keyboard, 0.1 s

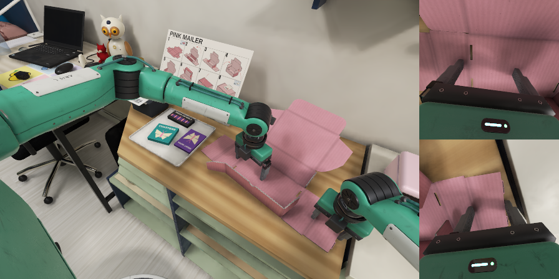R 327 560 248, 8 99 14, 68 5 -74, 65. L 144 560 451, 7 100 5, 61 0 -79, 104. Base. Camera 575, 1 70 72, 100 -1 0

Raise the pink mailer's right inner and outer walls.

R> r4 i1 e1 x3 L> x1
